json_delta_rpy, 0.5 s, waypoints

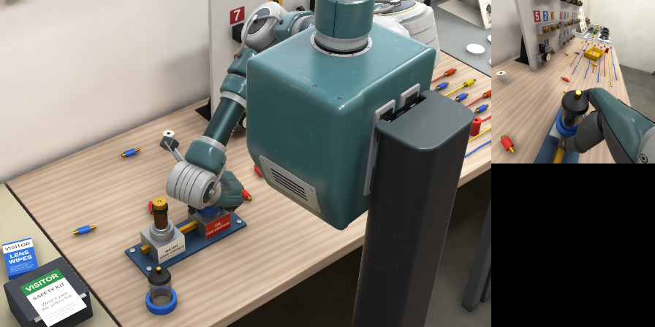R 403 -76 78, 44 -6 -90, -14 -99 0, 65, tips 16 6 125, 24 86 126, 6 86 126, -10 41 57, -22 41 52. Base. Camera -480 708 1136, 55 -55 -63, -71 -71 1

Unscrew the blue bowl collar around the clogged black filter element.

{"arm": {"position": {"x": 3.2, "y": 2.1, "z": -0.1}, "rotation": {"roll": 0.1, "pitch": -0.3, "yaw": -63.0}, "grip": 0.75, "thumb": {"thumb_x": -0.6, "thumb_y": -2.6, "thumb_z": 0.0}, "index": {"index_x": -0.9, "index_y": 4.3, "index_z": -0.1}, "middle": {"middle_x": 0.0, "middle_y": 4.9, "middle_z": 0.0}, "ring": {"ring_x": 0.0, "ring_y": -1.0, "ring_z": 8.7}, "little": {"little_x": 0.7, "little_y": -1.8, "little_z": 6.8}}}
